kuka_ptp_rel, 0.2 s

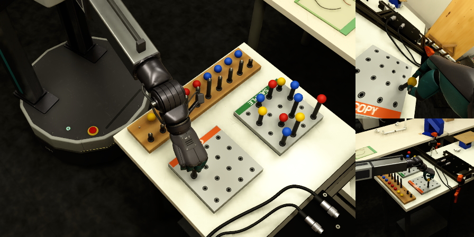R joints 23 83 225 -2 -47 3, 802 -305 107, 0 0 -100, 90 -43 0, 5, tips 15 29 122, 15 65 123, 7 32 70, -7 29 64, -17 31 57. Torso joints 628. Base. Camera 1087 -784 1239, -31 43 -85, 82 57 -1

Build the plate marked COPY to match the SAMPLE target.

PTP_REL {A1 0.06, A2 -0.70, A3 -0.1, A4 0.03, A5 0.70, A6 -0.05}
GRIP(0.0)
SET_thumb({thumb_x -1.1, thumb_y -8.7, thumb_z 2.5})
SET_index({index_x -0.9, index_y 8.0, index_z 1.0})
SET_ring({ring_x 0.2, ring_y 0.0, ring_z 2.2})
